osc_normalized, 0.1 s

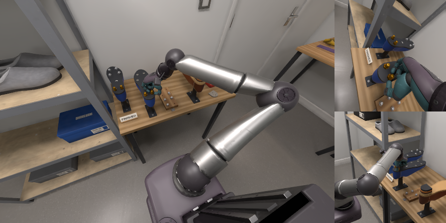R 470 3 169, -1 -1 -100, 74 67 -1, 13, tips 17 27 106, 17 67 108, 7 44 74, -10 41 65, -21 39 59. Base. Camera 9 122 626, 56 -25 -79, -40 -91 0

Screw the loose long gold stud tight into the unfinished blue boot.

[0.003, 0.002, -0.003, 0.004, 0.001, 0.043, 0.88, 0.000, 0.000, 0.000, 0.000, 0.000, 0.000, 0.000, 0.000, 0.000, 0.000, 0.000, 0.000, 0.000, 0.000, 0.000, 0.000, 0.000, 0.000]
